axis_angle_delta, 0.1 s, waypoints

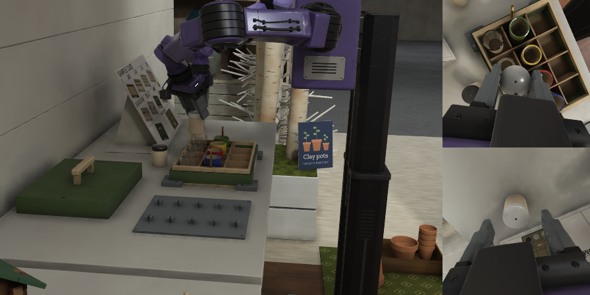R 444 -365 87, 0 0 -100, 28 96 0, 74. L 394 74 163, -29 -39 -87, -80 61 -1, 46. Base. Camera 174 1701 533, 9 -96 -28, -100 -10 2

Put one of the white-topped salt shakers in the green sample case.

right position: 0.0 0.0 0.0; rotation: -0.41 0.12 0.91 0.3
left position: -11.7 4.2 -1.2; rotation: 0.01 0.03 -1.00 21.8; gripper: 4.1
base: 0.0 0.0 0.0
